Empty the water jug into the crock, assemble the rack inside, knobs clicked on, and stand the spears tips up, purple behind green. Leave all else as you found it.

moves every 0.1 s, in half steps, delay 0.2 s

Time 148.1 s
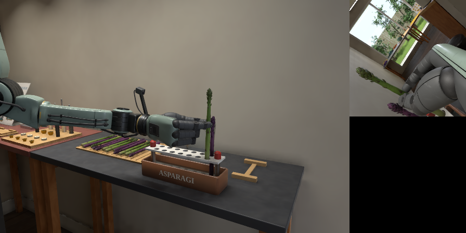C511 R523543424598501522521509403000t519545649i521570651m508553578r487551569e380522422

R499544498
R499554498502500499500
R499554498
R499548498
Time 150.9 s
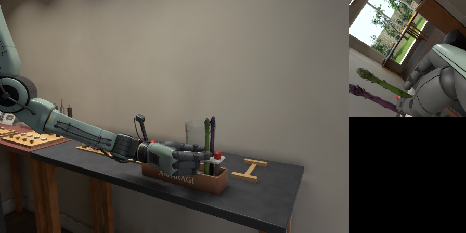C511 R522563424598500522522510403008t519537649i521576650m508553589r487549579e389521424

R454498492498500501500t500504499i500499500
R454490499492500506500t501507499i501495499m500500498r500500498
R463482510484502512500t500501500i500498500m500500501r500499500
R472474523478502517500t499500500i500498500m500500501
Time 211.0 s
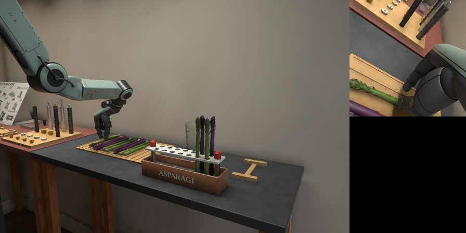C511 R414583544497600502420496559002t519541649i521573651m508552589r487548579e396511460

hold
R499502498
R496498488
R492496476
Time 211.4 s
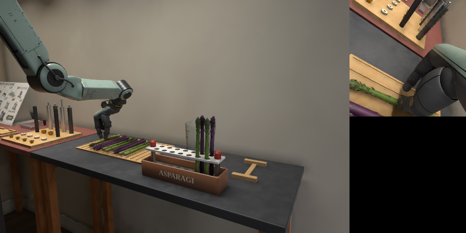C511 R414583545497600502420496559003t519540649i521573651m508552589r487548579e396511460

R487498470
R484502469
R487504480
R491504492500498500500
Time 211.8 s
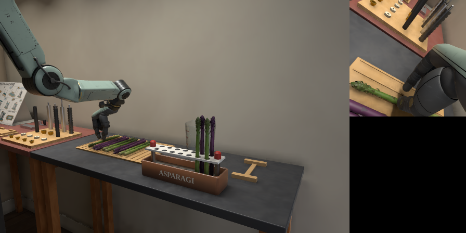C511 R412582539497600502420496559003t520540649i521573651m508552589r487548579e392514453

R492502499
R491500502
R491500504t499500500
R492502506
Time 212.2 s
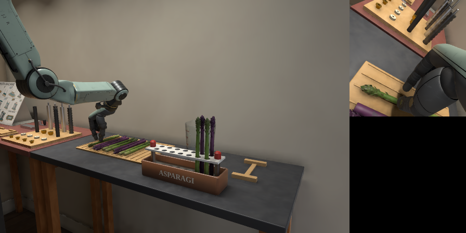C511 R410583537497600502419496559003t520540649i521573651m508552589r487548579e391515452

R494502505
R495500504
hold
hold
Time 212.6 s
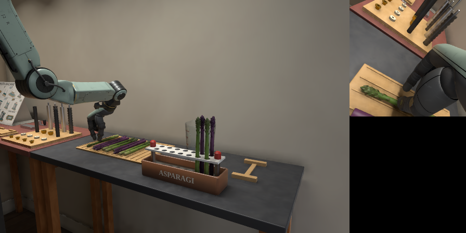C511 R408583538497600502419496559003t519540649i521573651m508552589r487548579e391515453

hold
R503492500
R507484502
R516480508
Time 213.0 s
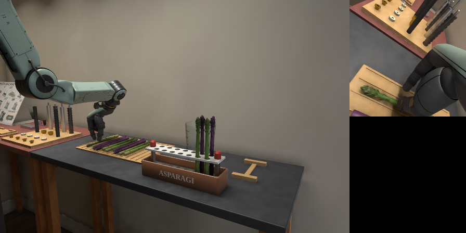C511 R408583539497600502419496559003t519540649i521573651m508552589r487548579e391515453

R524482515
R525484516
R522486516
R512492509
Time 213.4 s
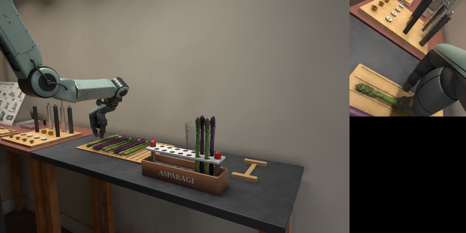C511 R412579541497600502419496559003t519540649i521573651m508552589r487548579e394513456

R504496502
hold
hold
R498514497
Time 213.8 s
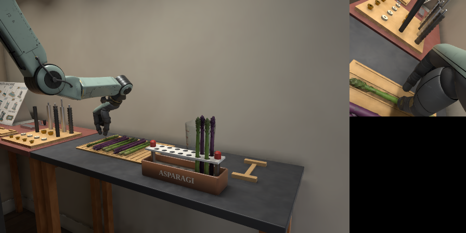C511 R414577542497600502419496559003t519540649i521573651m508552589r487548579e395512457

R496528495500500497500
R495530496
R496524498
R500518500
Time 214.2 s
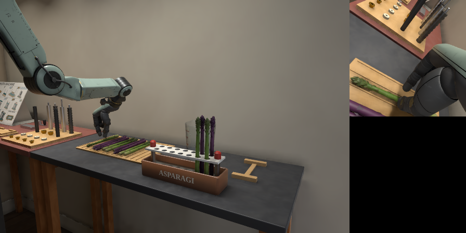C511 R414581542498600502419497559003t519540649i521573651m508552589r487548579e394513457

R501514502
R500512500
R500512500
hold
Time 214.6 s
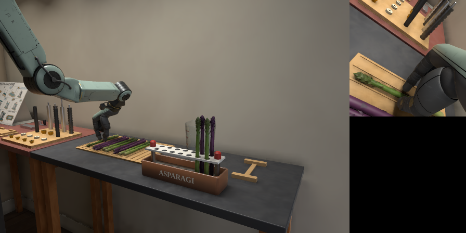C511 R413585542498600502419497559003t519540649i521573651m508552589r487548579e395512457

R499506498
Rt500503500i501495500
Rt500505500i501493500
Ri501493500
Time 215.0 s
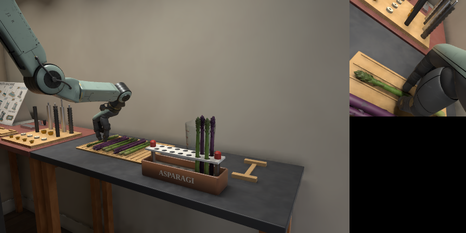C511 R413586542498600502419497559003t519540649i521573651m508552589r487548579e395512457

Rt500506500i501494500
Rt501503499i501494498
Rt501507498i501491497m500500498r500500498
R499506498t501507497m500500496r500500496
